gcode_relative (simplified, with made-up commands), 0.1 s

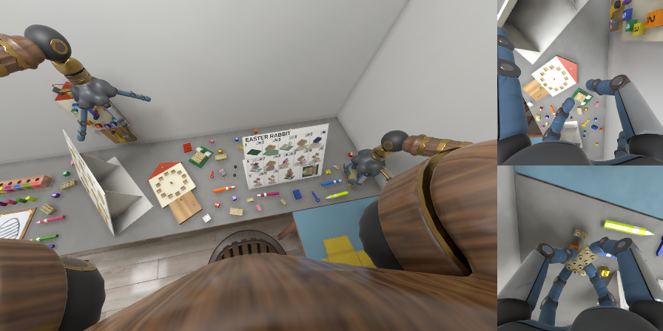R 386 -625 74, 1 -1 -100, 49 87 -1, 25, tips 0 -21 177, 38 1 178, 0 24 177, -38 1 178. L 697 430 344, 0 0 -100, 78 63 0, 38, tips 0 29 178, 144 0 159, 1 -29 178, -146 0 158. Base. Camera 100 -13 856, 48 -9 -87, -18 -98 0

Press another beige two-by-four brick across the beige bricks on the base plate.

T1 G91 G1 X1.6 Y23.1 Z3.1 A0.1 B-0.1 C3.9 S9.9
T2 G91 G1 X0.0 Y0.0 Z0.0 A0.0 B0.0 C0.0 S38.9
